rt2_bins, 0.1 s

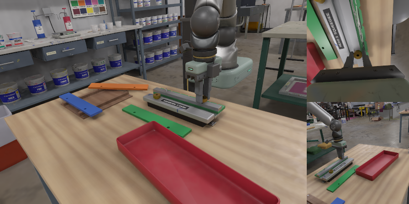R 213 -465 65, 0 0 -100, 14 99 0, 25. Base. Camera 512 -961 341, -66 61 -44, 71 70 -9

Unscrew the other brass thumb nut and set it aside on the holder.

0 128 128 128 128 128 174 255 128 128 128
